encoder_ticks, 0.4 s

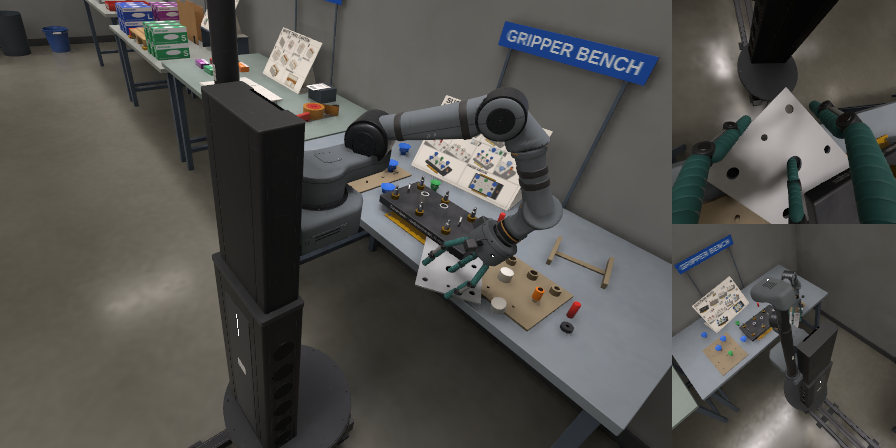R joints 0 61 59 93 -22 69 -113, 328 -226 36, -28 43 -86, -48 71 52, 100. Torso joints 785. Base. Camera -408 -629 748, 53 61 -59, 79 -60 8
2046,2747,2722,3106,1801,2835,768,100,785,0,0,2048

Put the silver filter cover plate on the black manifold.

2001,2804,2702,3147,1811,2801,753,91,785,0,0,2048
